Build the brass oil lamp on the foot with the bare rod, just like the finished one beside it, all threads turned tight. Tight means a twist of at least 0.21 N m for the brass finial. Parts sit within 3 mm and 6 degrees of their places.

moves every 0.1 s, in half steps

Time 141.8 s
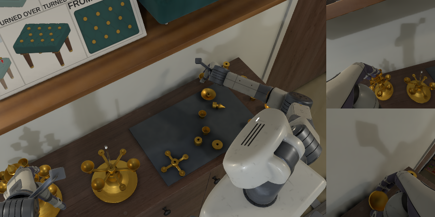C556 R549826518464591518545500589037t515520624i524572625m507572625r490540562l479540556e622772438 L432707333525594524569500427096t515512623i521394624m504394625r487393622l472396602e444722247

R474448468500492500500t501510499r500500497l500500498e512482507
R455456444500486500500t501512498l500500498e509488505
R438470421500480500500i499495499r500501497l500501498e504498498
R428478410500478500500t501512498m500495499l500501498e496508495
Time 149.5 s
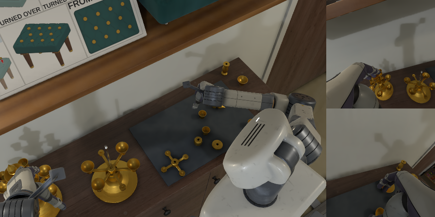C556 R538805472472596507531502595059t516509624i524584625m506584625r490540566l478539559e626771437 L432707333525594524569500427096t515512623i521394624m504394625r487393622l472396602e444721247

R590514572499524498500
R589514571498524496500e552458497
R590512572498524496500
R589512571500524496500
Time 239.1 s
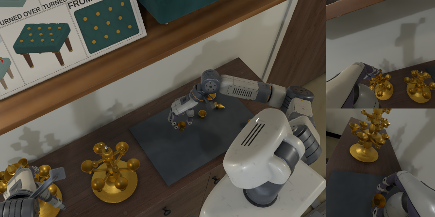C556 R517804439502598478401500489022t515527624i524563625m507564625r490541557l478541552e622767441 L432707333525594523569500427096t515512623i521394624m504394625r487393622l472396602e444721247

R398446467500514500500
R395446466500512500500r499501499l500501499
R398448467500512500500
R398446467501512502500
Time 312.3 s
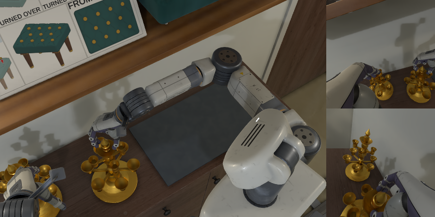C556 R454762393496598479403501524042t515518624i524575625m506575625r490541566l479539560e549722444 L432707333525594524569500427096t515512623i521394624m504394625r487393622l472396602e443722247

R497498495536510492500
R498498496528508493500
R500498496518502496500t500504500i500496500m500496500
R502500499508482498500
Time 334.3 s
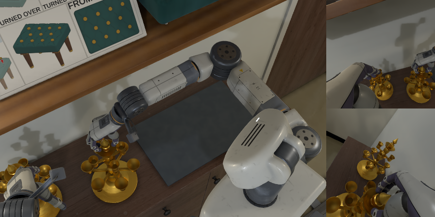C556 R454763393500600501405501470033t515523625i524570625m507571625r490541563l479539557e548714442 L432707333525594524569500427096t515512623i521394624m504394625r487393622l472396602e443722247

R500500500498404501500r500500502
R498500501498400501500r500500502l500500502
R498500501498396501500t500502500i499497500m500499500
R499500498500390500500t500506500i499493500m500495500
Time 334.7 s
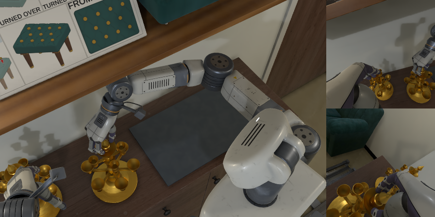C556 R454763393500600500444500417031t515523625i524569626m507570625r490540566l478539559e543725440 L432707333525594524569500427096t515512623i521394624m504394625r487393622l472396602e443722247

R499500498500386500500e425508432
R499500498500400500500t500505500m500495500e426484429
R499498498500420500500t500503499i500497499m500500499
R500498500500462500500t500509497i500495498m500498498r500500498l501501498
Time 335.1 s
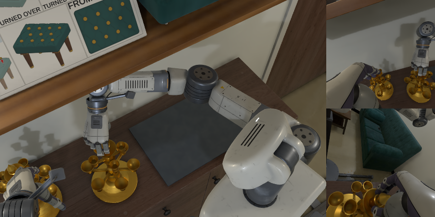C556 R454763393500600500503500400024t516527625i523565626m507566625r490540566l478539560e530725427 L432707333525594524569500427096t515512623i521394624m504394625r487393622l472396602e444721247

R501500502500510500500t500512496i499494497m500498498r500500497
R501500502503558501500t500513496i499495498m500497499l501500497
R501500502503590501500t501517495i499492498m499495499r500500497l500500498e571496575
R500498500501606502500t502520493i499490497m499492497r500500497l500500498
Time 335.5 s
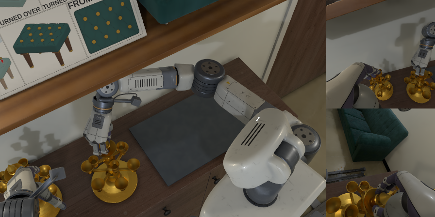C556 R454763393500600501463501407021t514530624i524565625m506566624r491540562l479540556e536725433 L432707333525594524569500427096t515512623i521394624m504394625r487393622l472396602e444722247

R500500500499608503500t503521493i498489497m499491497l500500498
R499500498499604503500i498488497m500490497r499500497l500501498e558452543
R498498501498596501500t503519494m500491497l500501498
R498498501500594500500t503518494i498489497m500492497r500501497l500501498
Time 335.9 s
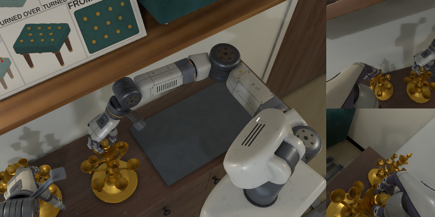C556 R454763393500600500413500451020t514530624i524564625m506564624r490540559l478541554e547717443 L432707333525594524569500427096t515512623i521394624m504394625r487393622l472396602e443722247

R498500501500592500500t503516495i498491497m500494497l500501498e508454498
R498500501500592500500t502513497i498492498m500495498r500501498l500501498e489494492
R498500501498594501500t502511497i498493498m500496498l500501498e473520484
R499500503500604500500t502510498i499494499m500496499r499501499
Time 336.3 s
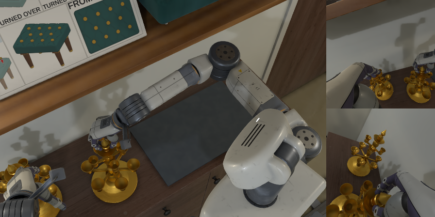C556 R454763393500600500401500511020t514529624i524564626m506565624r490541557l478542551e546714441 L432707333525594524569500427096t515512623i521394624m504394625r487393622l472396602e443722247

R499500503500612500500i499494498r500501499
R498500501501614502500t502509498m500497499
R498500501501616502500i498495498r500501499e431482429
R499500503500616500500t502508498i499496499m500498499
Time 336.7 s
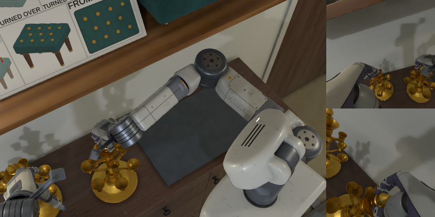C556 R454763393499600500436500577021t515528624i524564625m506565624r490543556l478542551e535711431 L432707333525594524569500427096t515512623i521394624m504394625r487393622l472396602e443722247

R499498503502606499500t501505499i499498500m500499500
R501498502502584499500t500501500i501500500m500500501r500499500
R501500502500546500500t500499500i500502500m500502500
R501500502499500498500t501497500i500504500m500504500e502492499
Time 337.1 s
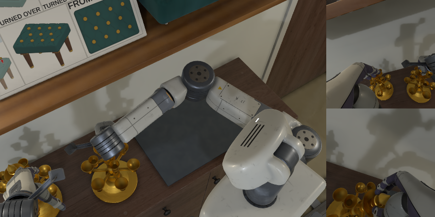C556 R454763393499600500478500598024t514526625i524565625m506566625r490542556l478542551e525712420 L432707333525594524569500427096t515512623i521394624m504394625r487393622l472396602e443722247

R501502502499452498500t501496500i500505500m500505500
R501502502499416498500m500503500
R500502500500394500500i500503500r500500502l500499501e562500575
R500500500500388500500m500501500r500501504l500498504
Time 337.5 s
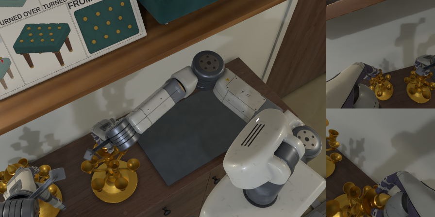C556 R454763393500600501430500571032t515523625i524570625m506569625r490542557l478541551e533710429 L432707333525594524569500427096t515512623i521394624m504394625r487393622l472396602e443722247

R502500499498386501500r500499504l501497504
R502500499497384499500r500499503l501499505e569526565
R500500500497386499500r500497504
R498498501498396501500l500500503e540518532
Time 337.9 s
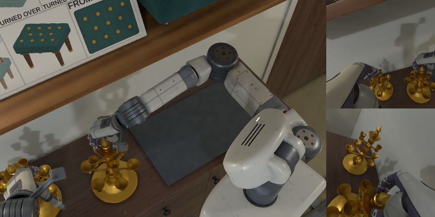C556 R454763393501600501401501512033t515523625i524570626m506570625r490540561l479540556e545714441 L432707333525594524569500427096t515512623i521394624m504394625r487393622l472396602e443722247

R497500499498402501500r500499503l500499502
R499498498498406501500r500500502l500500502
R500500500498404501500
R498500501498402501500r500501501
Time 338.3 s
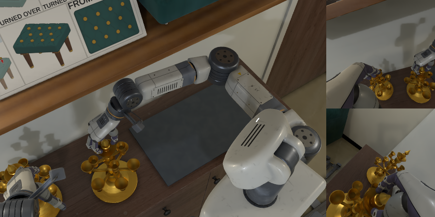C556 R454763393500600500418500443033t515523625i524570626m506570625r490539565l478539559e547721443 L432707333525594524569500427096t515512623i521394624m504394625r487393622l472396602e443722247

R498500501500396500500r500501501e456538468
R499500498500392500500t500506500i500494500m500496501r500501501e439520451
R499500498500386500500e427502435
R501500497498398501500m500496500e427488431
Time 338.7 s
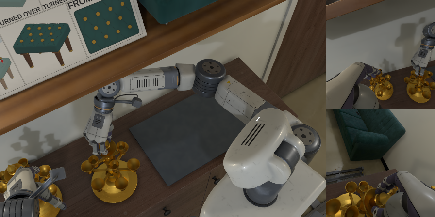C556 R454763393500600500476500403024t515527625i524566626m506567626r490540566l478540559e537726434 L432707333525594523569500427096t515512623i521394624m504394625r487393622l472396602e444721247

R499498498498416501500t500504499i499497499
Rt501511497i499495498m500495498r500500498l501500499
R500500500503506501500t501518495i499492498m500493497r500500497l501500497
R501500502503554501500t500519494i499492498m500493497
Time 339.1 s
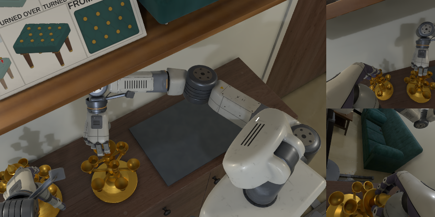C556 R454763393500600499500499400021t516528624i524564625m506564625r490540564l479540558e529725427 L432707333525594524569500427096t515512623i521394624m504394625r487393622l472396602e444721247

R501500502503588501500r500500497e566498573
R501500502500604500500t501517495r500500497l500500498
R498500501500608500500t502510498i499495499m500495499l500500498e570464559
R498500501501604502500t502511497m500494498r500500497l500500498
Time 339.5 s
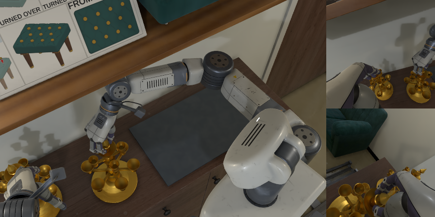C556 R454763393500600500434500425021t514529624i524564625m506565625r491540560l479540555e542723439 L432707333525594524569500427096t515512623i521394624m504394625r487393622l472396602e443722247

R498500501501598502500t502510498m500495499l500501498
R498500501501594502500t502508498i499496499m500496499r500501497l500501498
R499502503498592501500l500501498e510444497
R499502503500592500500t502507498i499497499m499497499l500501498e492484493
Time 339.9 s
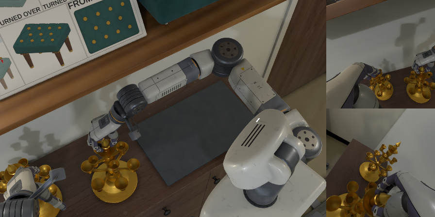C556 R454763393500600500403500478021t515528624i524564625m507565625r491541557l479541552e548711442 L432707333525594524569500427096t515512623i521394624m504394625r487393622l472396602e443722247

R499502503500596500500t501506499r499501499e475512485
R498502501500604500500r499502500l500500501
R498500501500612500500m500497499l500500501
R498500501500614500500t501508498i499495499
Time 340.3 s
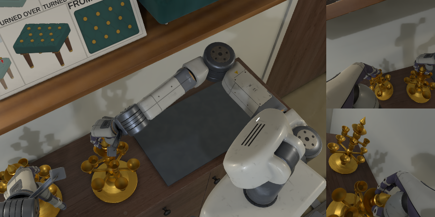C556 R454763393500600500411500546021t515528624i524565625m506565625r490542557l478541552e542710437 L432707333525594524569500427096t515512623i521394624m504394625r487393622l472396602e443722247

R498500501501614502500i499496499l500500499
R499500503501614502500r500500499e430490423
R499500503502606499500
R499500503502586499500t502509498m500497499
